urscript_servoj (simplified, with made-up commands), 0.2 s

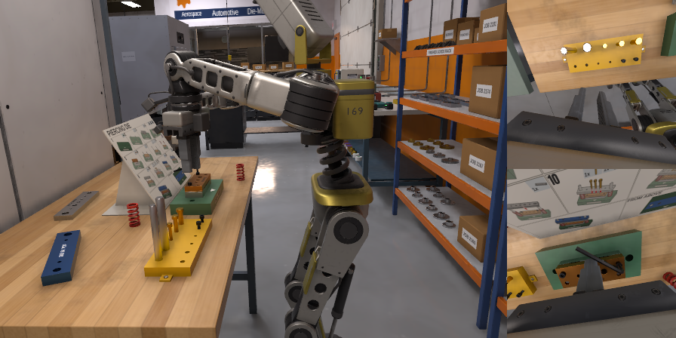R joints 84 16 -88 86 85 -91 68, 458 -23 970, -1 0 -100, 3 -100 0, 0. L joints 110 86 -93 117 99 -104 12, 335 385 1083, 0 0 -100, -34 -94 0, 23. Torso joints 452. Base. Camera 128 1194 1283, 8 -96 -25, -100 -8 -4
right: servoj([1.4731, 0.2810, -1.5277, 1.4990, 1.4811, -1.5860, 1.1834])
right: rq_move(255)
left: servoj([1.9146, 1.5018, -1.6213, 2.0484, 1.7285, -1.8164, 0.2163])
left: rq_move(203)
set_torso([0.452])
set_base([0.000, 0.000, 0.0000])

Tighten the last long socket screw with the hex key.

right: servoj([1.4736, 0.2959, -1.5195, 1.4140, 1.4760, -1.5808, 1.0825])
right: rq_move(254)
set_base([0.000, 0.000, -0.0003])
